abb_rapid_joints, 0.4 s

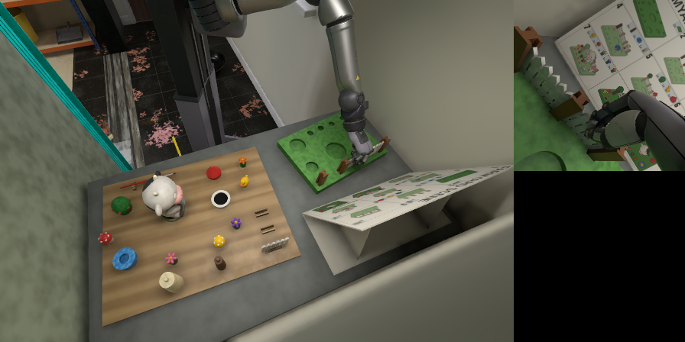R joints 109 -5 -28 85 -44 -1 92, 557 -349 68, -2 -3 -100, 66 -75 1, 1, tips 12 32 105, 20 45 106, 5 45 106, -8 36 47. Torso joints 826. Base. Camera 309 -852 702, -8 53 -84, 99 17 1
MoveAbsJ [109.0,-4.7,-27.9,85.2,-43.6,-1.3,92.2], vmax, fine, tool0;
g_MoveTo 1.1;
Set_thumb [12.5,31.5,104.7];
Set_index [20.0,45.3,106.0];
Set_middle [4.6,45.1,105.9];
Set_ring [-8.2,36.0,46.8];
Set_torso [825.7];
Set_base [0.0,0.0,0.0];

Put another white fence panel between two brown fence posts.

g_MoveTo 9.9;
Set_thumb [12.4,26.9,105.1];
Set_index [20.1,50.9,106.3];
Set_middle [4.7,49.7,106.3];
Set_ring [-8.2,36.0,46.7];
